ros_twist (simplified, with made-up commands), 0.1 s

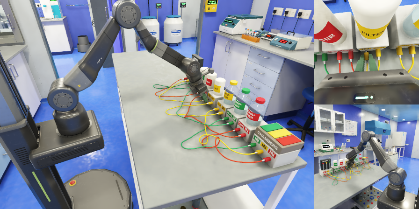R 736 -145 38, 46 -8 -88, -19 -98 -1, 13. Base. Camera 125 -812 547, 37 77 -53, 90 -44 -2

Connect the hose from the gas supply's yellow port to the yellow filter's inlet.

twist: {linear: {x: 0.017, y: -0.002, z: 0.004}, angular: {x: 0.00, y: 0.00, z: 0.00}}
gripper: {position: 0.000}
cmd_vel: {linear: {x: -0.003, y: 0.001}, angular: {z: 0.00}}
